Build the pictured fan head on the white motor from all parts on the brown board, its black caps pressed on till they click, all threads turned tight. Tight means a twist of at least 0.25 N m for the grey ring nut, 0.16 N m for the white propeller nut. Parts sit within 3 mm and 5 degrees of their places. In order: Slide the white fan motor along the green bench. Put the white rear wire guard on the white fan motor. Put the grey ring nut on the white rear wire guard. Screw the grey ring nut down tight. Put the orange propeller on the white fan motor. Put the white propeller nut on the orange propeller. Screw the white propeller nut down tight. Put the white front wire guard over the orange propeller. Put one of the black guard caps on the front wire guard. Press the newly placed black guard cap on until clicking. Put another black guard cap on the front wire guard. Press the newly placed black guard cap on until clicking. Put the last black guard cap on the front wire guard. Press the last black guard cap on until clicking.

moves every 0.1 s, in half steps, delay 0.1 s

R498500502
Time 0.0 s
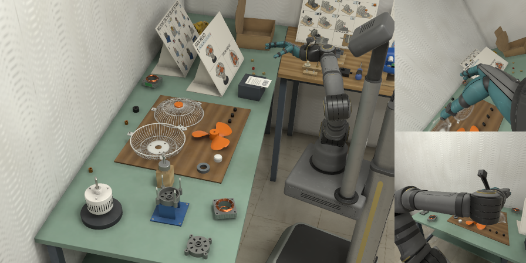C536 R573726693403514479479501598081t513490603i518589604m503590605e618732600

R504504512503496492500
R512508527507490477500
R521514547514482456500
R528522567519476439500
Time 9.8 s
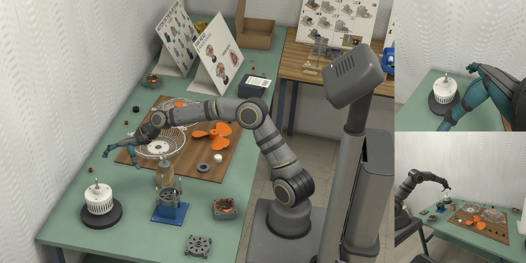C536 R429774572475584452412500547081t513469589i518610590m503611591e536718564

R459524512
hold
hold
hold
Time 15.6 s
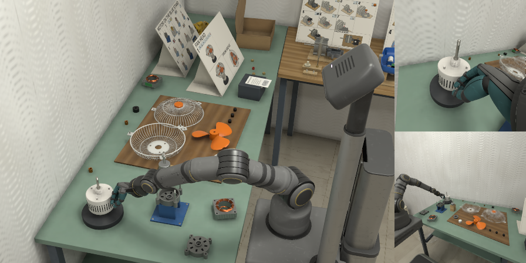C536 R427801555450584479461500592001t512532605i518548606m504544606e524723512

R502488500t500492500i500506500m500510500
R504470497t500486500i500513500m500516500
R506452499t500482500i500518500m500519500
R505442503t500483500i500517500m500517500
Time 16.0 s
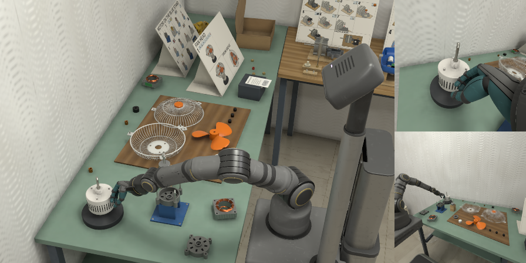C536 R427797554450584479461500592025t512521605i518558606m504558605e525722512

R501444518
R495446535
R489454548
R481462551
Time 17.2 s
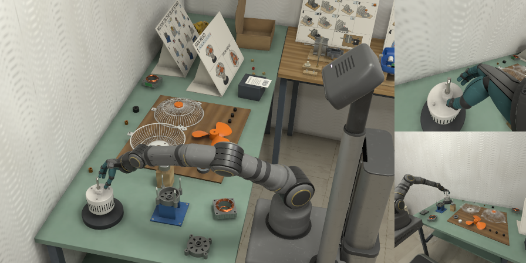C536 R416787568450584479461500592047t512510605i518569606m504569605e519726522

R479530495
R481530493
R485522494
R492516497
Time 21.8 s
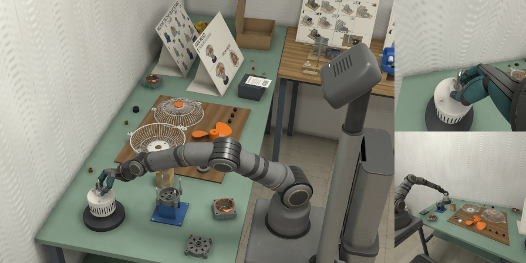C536 R415793563453584473449499586020t515527603i519560607m505559607e520723527

R518500471497478496500
R520500469497474496500
R521500467499472496500
R521500467500470498500
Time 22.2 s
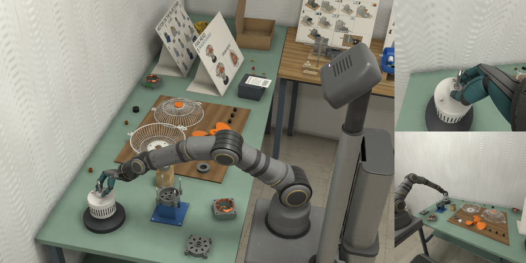C536 R417793560456584468439499580020t515527603i519560607m505559607e523720534

R523500462499470496500
R525502464497470496500
R526502468497470496500
R526500468497468496500
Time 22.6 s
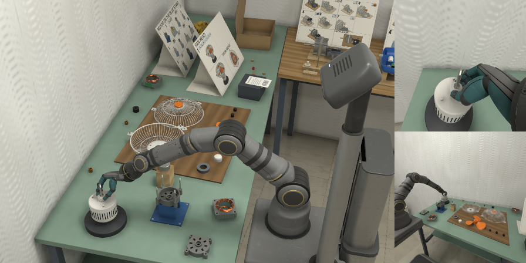C536 R419793556462585462428498569020t515528603i519561607m505560607e525718542

R528500468497468496500
R530502471497470496500
R531502477497474496500
R530504481499478496500
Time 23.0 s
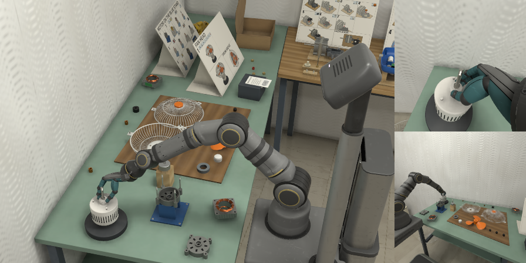C536 R421793551469585456417498555020t514528603i519561607m505560607e528718550

R525498488500484498500
R521498489498488498500
hold
hold
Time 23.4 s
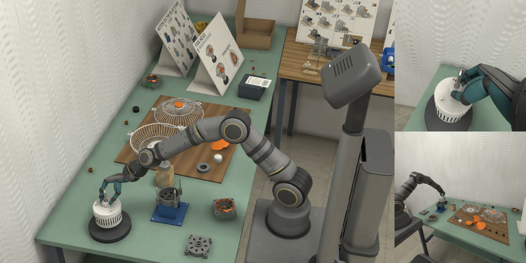C536 R423793550473585454412499548020t514528603i519561607m505560607e529718553

hold
R515500494499494496500
R517500493499490496500
R521500493499484496500
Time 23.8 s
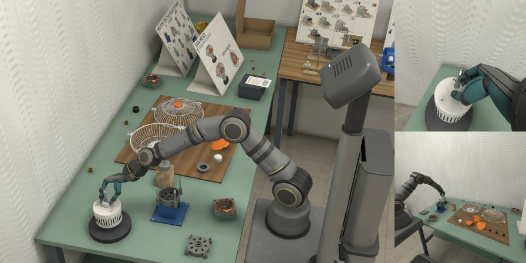C536 R423793550475585454411499546020t515528603i519561607m505560607e529718554

R523500493498478498500
R527500494498474498500
R528500496498470498500
R530500496498468498500
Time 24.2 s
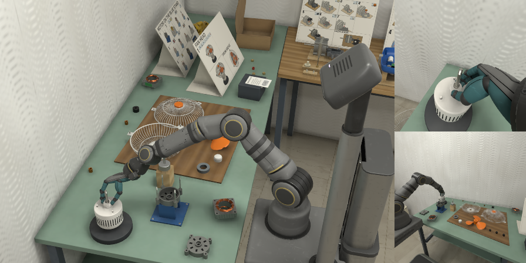C536 R425793549481585451406499535019t514529602i519562607m505560607e530720559

R528500496498468498500
R528500496498470498500
R528500496499470496500
R528502496499470496500
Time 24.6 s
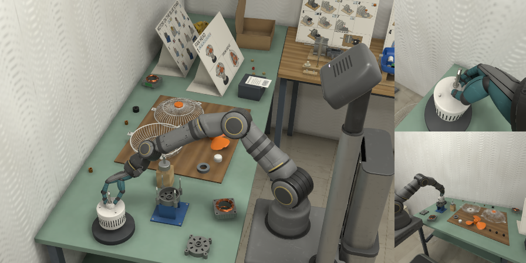C536 R427792549489585448402499518017t516533601i519564607m505561608e531722563

R528504498500472498500
R526506496498476498500t500520490
R526506498498482498500
R520504499500488498500
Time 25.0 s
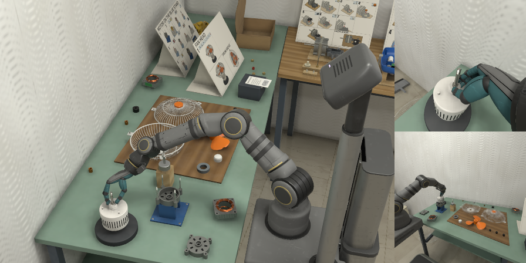C536 R430792549497585447400499505015t518534601i518563607m505560608e531725566

hold
R510504499
R504504499
R498504500
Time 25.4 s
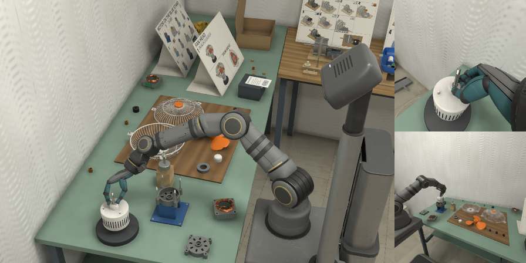C536 R430792549498585447400499503015t518534601i518563607m505560608e530726566

R494504501
hold
Rt500525487
R504510499
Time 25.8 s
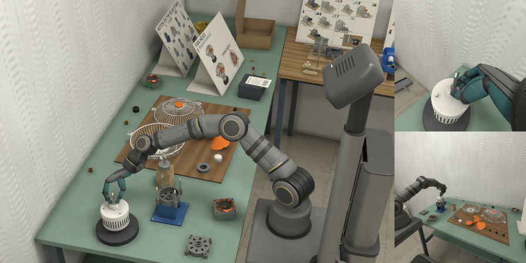C536 R428791549498585447400499503012t517529603i518553606m505554607e529727565

hold
hold
R500500500500500500500
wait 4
R500498500
hold
hold
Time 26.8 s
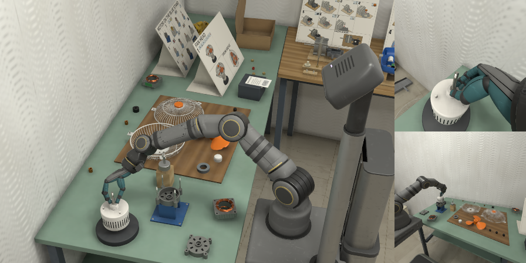C536 R428791549498585447400499503012t516527604i517551605m505553606e528727565

Rt501528485i499476488m499486493
hold
hold
hold
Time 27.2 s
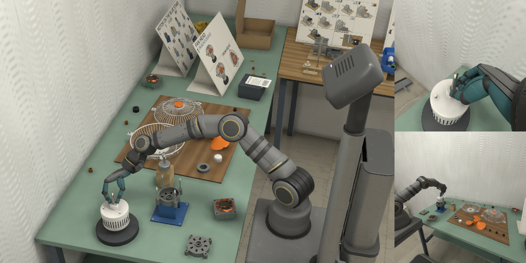C536 R428791550498585447400499503011t517527604i518551605m503550605e528727565

hold
Rm501490495
Rt500522490i498483492m500495497
Rt497504498i499500498m500507500
Rt496485501i500515500m500514501
Rt497481501i501518500m500519501
Rt497479501i501516501
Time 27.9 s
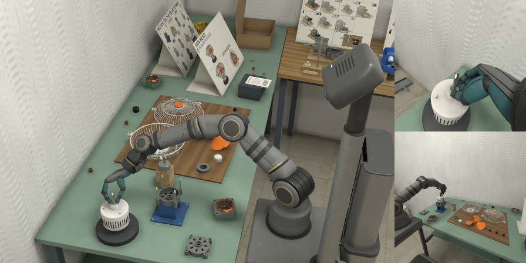C536 R428791549498585447400499503025t514522604i517559605m503559605e528727565

Rt499490500i500507500m500507500
Rt500498500
hold
hold
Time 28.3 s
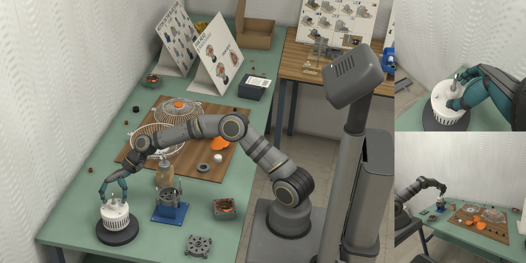C536 R428791549498585447400499503048t512509604i518570605m503569605e528727565

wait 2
R504492512500498498500
R507482521
R511466533
R513452536504500499500
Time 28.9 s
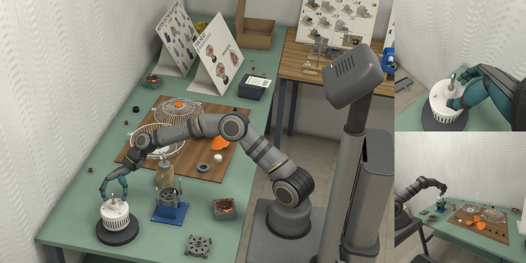C536 R429789552499585447400500502048t512509604i518570605m503569605e529726566

R520438540508500501500
R526432541514500500500
R530438536514500500500
R527448530512500498500
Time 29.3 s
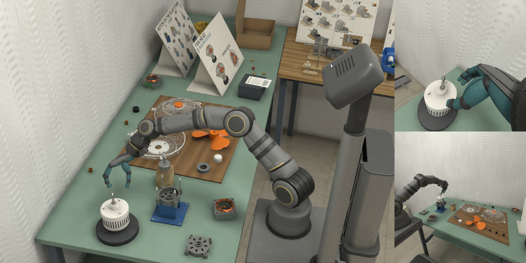C536 R433778559499588453400499502048t512509604i518570605m503569605e534720564

R517468520508500499500
hold
hold
R500500500
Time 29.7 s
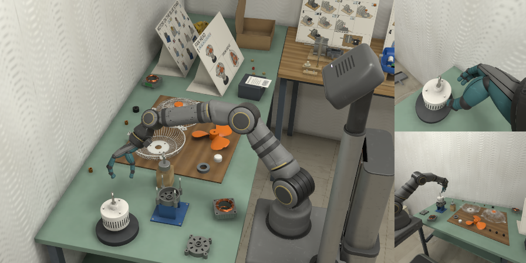C536 R435774562499590456400500502048t512509604i518570605m503569605e536718564

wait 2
Rt500498500i500502500m500501500
Rt500492501i500509501m500506501
Rt500485500i500514500m500513501
Rt500484499i500513499m500517500
Rt500488498i500510498m500514499
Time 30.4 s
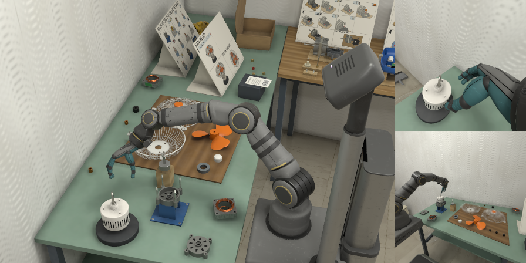C536 R435774562499590456400500502069t512498605i518581606m503579606e536718563

hold
hold
hold
Ri500501500 B500499500
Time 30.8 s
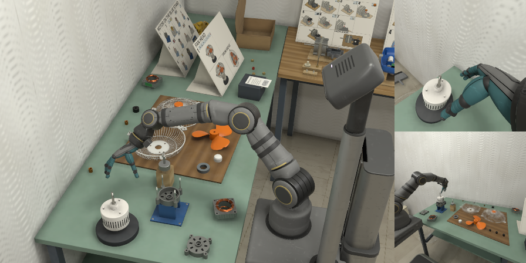C536 R435774562499590456400500502081t512489603i518588604m503589605e536718563

B500492500
B500479499
B500463498
B500451497
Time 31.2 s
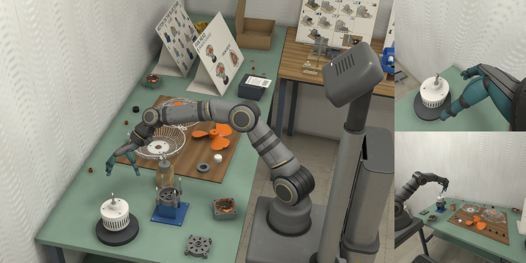C536 R437774569499590456400500502081t512489603i518589604m503589605e538718571

B499442497
B499439497
B499440497
B500445497
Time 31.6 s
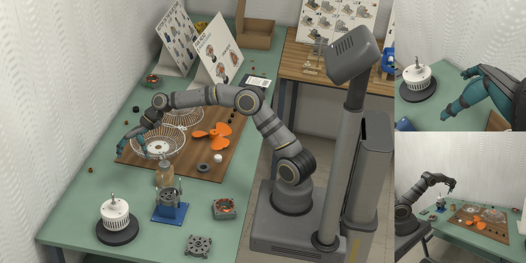C536 R443774594498590456400500503081t512489603i518589604m503589605e544718595

B500455498
B500469499
B500485499
hold
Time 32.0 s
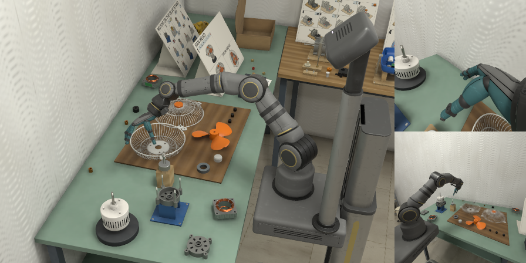C536 R447774609498590456400500504081t512489603i518589604m503589605e547718609

hold
hold
hold
hold
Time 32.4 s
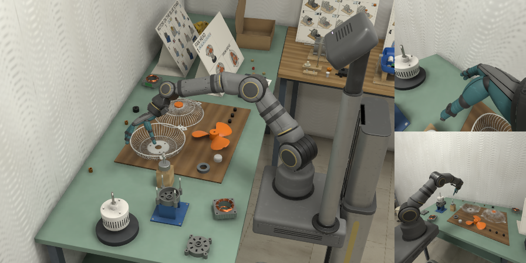C536 R446774608498590456400500504081t512489603i518589604m503589605e547718609

hold
R514498516501516496500t500502501i500498501m500498500
R529498534504534489500t500507501i500493501m500493500
R549496556505556481500t500512501i500488501m500488500
R561496570506570475500t500512501i500488500m500488500
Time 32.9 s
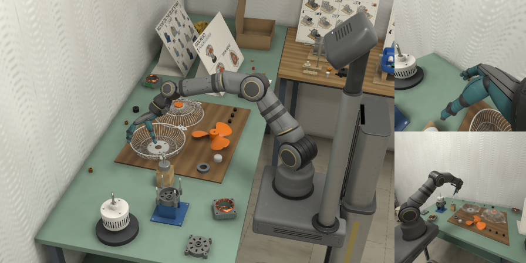C536 R449774612496590458401503516079t512492604i518584605m503585605e551713605

R571496585504584469500i500489500m500488500
R576496592499590468500t501506499i500489500m500488500
R577498596495594468500t500504498i500488500m500488500
R575502596491596469500t500508499i500489500m500489500
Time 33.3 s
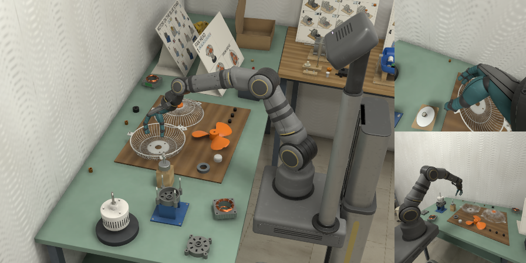C536 R461774626492592461422519560052t513505605i518569605m503569605e555706597

R573506594487596470500t500511500i500495500m500495500
R568512593484598472500t500512500i500496500m500496500
R566518591482598474500t501508499i500493499m500496499
R562522590481598479500t500499500i500498500m500498500
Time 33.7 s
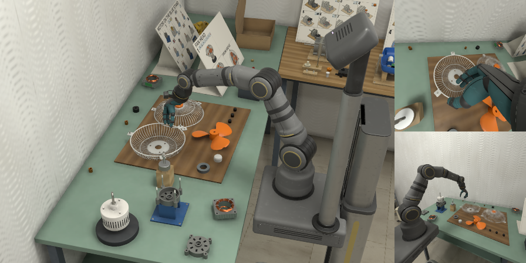C536 R473775642485590460472535589032t513516605i518560605m503561605e553707596

R559526588477596481500t500499500
R557530587476598485500t501513498i500494498m500496499
R555534585475598492500t500502500i500501500m500501500
R553538583475598496500t499500500m500501500
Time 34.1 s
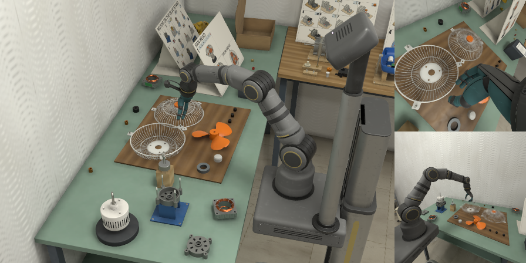C536 R483779658470587460529548583021t513522604i518555604m503557605e548713601

R553544583476596500500t499496501
R550552578476592502500
R542566565481578505500i500501500
R531576548484558504500
